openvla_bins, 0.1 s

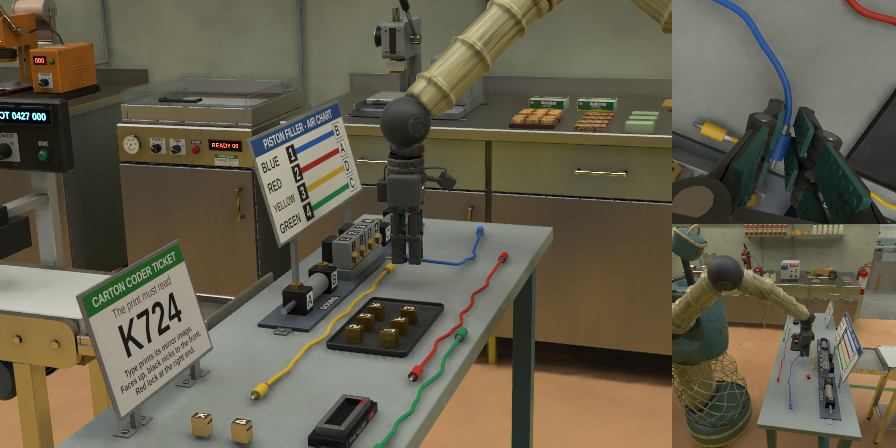R 125 50 1858, 3 96 28, -20 28 -94, 13. Camera 617, -3 -96 -27

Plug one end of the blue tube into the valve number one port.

121 128 131 128 136 131 0
